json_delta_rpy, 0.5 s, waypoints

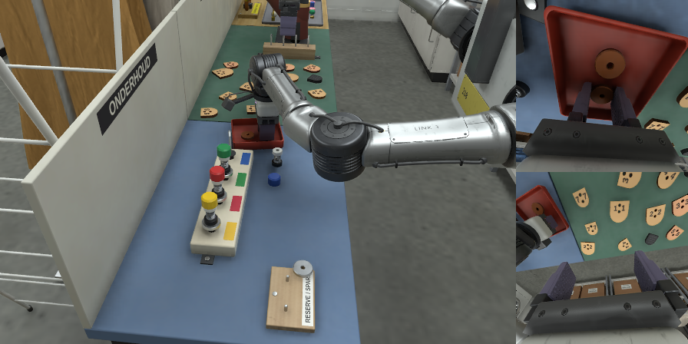R 529 -227 242, 0 0 -100, 0 -100 0, 94. L 568 -41 19, 0 0 -100, 20 -98 0, 34. Camera 497 900 608, 8 -79 -61, -99 -10 1

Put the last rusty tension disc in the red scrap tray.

{"right": {"position": {"x": -0.2, "y": -0.2, "z": 0.0}}, "left": {"position": {"x": -0.1, "y": 0.0, "z": -1.0}, "rotation": {"roll": -0.1, "pitch": 0.0, "yaw": 0.0}, "grip": 0.54}}
